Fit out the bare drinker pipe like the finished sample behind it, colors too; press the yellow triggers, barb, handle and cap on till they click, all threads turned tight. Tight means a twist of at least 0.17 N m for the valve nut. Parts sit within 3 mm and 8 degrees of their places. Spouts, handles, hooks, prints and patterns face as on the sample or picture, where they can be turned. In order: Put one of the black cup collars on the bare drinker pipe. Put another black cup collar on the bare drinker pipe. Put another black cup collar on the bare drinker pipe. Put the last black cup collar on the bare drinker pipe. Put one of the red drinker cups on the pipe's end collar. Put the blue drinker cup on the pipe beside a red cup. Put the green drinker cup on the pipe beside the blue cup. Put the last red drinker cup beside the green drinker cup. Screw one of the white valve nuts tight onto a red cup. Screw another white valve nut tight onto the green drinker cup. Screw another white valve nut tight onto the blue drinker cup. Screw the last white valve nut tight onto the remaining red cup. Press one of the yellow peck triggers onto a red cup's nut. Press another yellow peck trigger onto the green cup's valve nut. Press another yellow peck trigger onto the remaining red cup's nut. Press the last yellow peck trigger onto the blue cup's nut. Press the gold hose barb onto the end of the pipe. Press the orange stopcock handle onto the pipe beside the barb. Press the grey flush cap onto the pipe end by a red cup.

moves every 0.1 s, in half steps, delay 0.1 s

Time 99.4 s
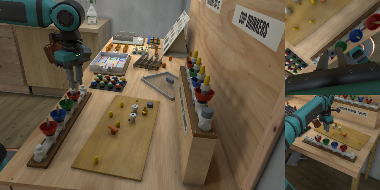C528 R446588421500600501455500411024

R459502485498454501500
R481500493500478500500
hold
hold
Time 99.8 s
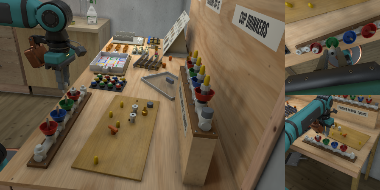C528 R439588418500600500482500402024

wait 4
R496498503
hold
hold
hold
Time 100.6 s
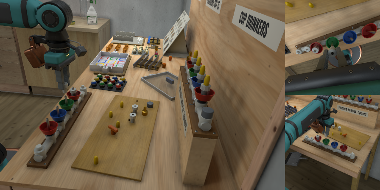C528 R439588418500600500482500402024

R500510500500498500500
R500520500500496500500
R498528500
R498528500
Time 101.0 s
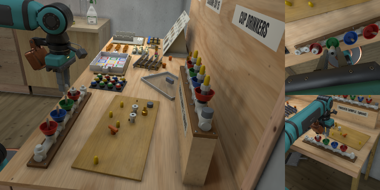C528 R439590418500600500483500401024

R498538500
R498550500
R498550500
R498536500500504500500
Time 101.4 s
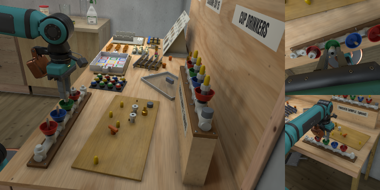C528 R439598418500600500484500401024

R498518500500528500500
R498506500500556500500
R498504500500590500500
R498504501500614500500
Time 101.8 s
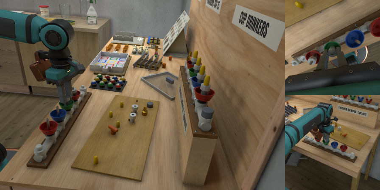C528 R439601418500600500462500407024

R498504501500628500500
R498504501500632500500
R499504502500632500500
R498504499500632500500
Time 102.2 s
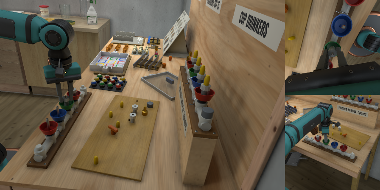C528 R439601418500600500407500462024

R498504499500630500500
R498504500500630500500
R498504500500632500500
R498504501500632500500
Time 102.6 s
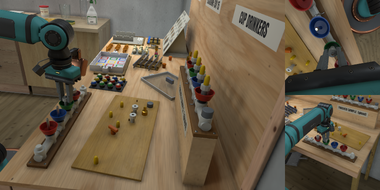C528 R439601418500600500410500543024

R498504501500632500500
R499504501500632500500
R499504502500632500500
R498504499500630500500
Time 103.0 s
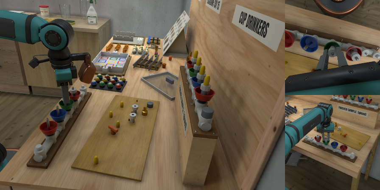C528 R439602418500600500472500596024

R498504500500630500500
R498504500500632500500
R498504500500632500500
R498502501500632500500
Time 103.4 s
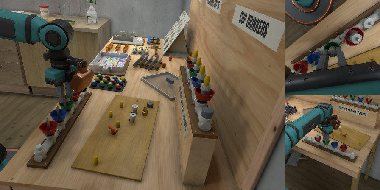C528 R439602418500600500552500586024

R498502501500632500500
R499502502500632500500
R497502501500632500500
R498502499500630500500
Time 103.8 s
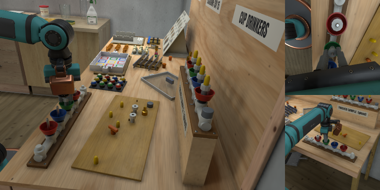C528 R439602418500600500598500519024

R498502500500630500500
R498502500500632500500
R498502501500632500500
R498502501500628500500
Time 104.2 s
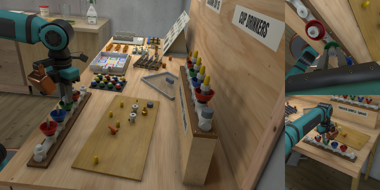C528 R439602418500600500580500440024

R499502501500612500500
R499502502500590500500
R498502499500556500500
R498502499500526500500
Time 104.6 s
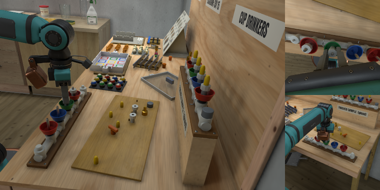C528 R439602418500600500526500403024

hold
hold
R498502500500500500511
hold
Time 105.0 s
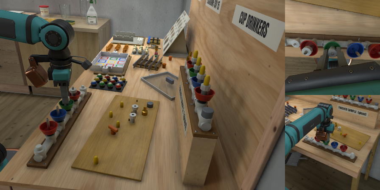C528 R439602418500600500520500402028

hold
hold
R498496502500496500500
R498498502500472500500
R498498500500444500500
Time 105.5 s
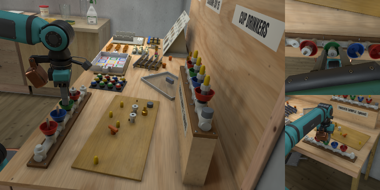C528 R439602418500600500522500402035

R498498499500410500500
R498498499500388500500
R499498502500374500500
R499498502500370500500
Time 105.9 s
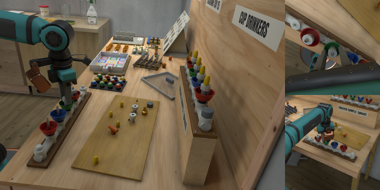C528 R439602418499600500572500430035

R498498501500370500500
R497498499499370498500
R498498499501370498500
R498498500500370498500
